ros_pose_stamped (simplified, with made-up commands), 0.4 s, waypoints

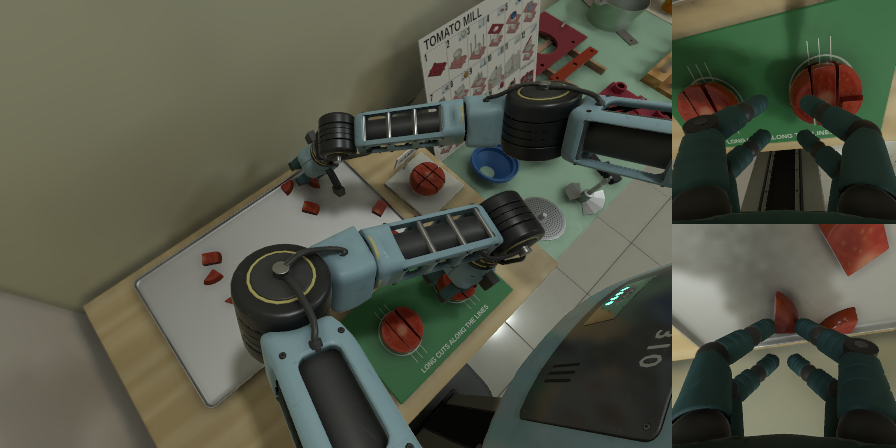R 625 -47 887, 41 2 -91, 13 99 7, 15, tips 19 -14 131, 19 17 131, -19 11 130, -19 -12 130. L 232 -72 940, -5 8 -100, -21 -98 -7, 26, tips 18 21 131, 19 -21 131, -19 -20 131, -19 21 131. Base. Camera 247 207 1554, 31 -29 -90, -64 -76 2
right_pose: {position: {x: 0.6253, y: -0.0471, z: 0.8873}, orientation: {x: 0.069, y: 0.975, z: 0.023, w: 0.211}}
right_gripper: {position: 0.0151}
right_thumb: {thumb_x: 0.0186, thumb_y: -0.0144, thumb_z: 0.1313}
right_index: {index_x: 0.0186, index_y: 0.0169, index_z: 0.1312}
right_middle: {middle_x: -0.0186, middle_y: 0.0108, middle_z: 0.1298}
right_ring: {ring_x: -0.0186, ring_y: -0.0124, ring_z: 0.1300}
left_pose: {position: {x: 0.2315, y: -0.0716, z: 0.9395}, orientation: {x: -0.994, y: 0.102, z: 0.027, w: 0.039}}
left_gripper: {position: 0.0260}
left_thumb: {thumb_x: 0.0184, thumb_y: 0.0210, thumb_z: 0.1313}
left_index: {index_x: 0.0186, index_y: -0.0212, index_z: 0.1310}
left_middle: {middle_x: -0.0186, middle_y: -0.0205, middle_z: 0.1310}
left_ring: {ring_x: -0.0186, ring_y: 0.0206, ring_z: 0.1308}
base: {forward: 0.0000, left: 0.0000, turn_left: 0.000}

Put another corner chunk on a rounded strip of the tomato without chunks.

right_pose: {position: {x: 0.5871, y: -0.0557, z: 0.9402}, orientation: {x: -0.090, y: 0.981, z: -0.014, w: 0.174}}
right_gripper: {position: 0.0004}
right_thumb: {thumb_x: 0.0186, thumb_y: -0.0109, thumb_z: 0.1300}
right_index: {index_x: 0.0186, index_y: 0.0102, index_z: 0.1293}
right_middle: {middle_x: -0.0186, middle_y: 0.0113, middle_z: 0.1302}
right_ring: {ring_x: -0.0186, ring_y: -0.0126, ring_z: 0.1298}
left_pose: {position: {x: 0.2956, y: -0.0021, z: 0.9442}, orientation: {x: -0.975, y: 0.215, z: 0.044, w: 0.047}}
left_gripper: {position: 0.0258}
left_thumb: {thumb_x: 0.0184, thumb_y: 0.0213, thumb_z: 0.1310}
left_index: {index_x: 0.0186, index_y: -0.0213, index_z: 0.1312}
left_middle: {middle_x: -0.0186, middle_y: -0.0209, middle_z: 0.1311}
left_ring: {ring_x: -0.0186, ring_y: 0.0208, ring_z: 0.1307}
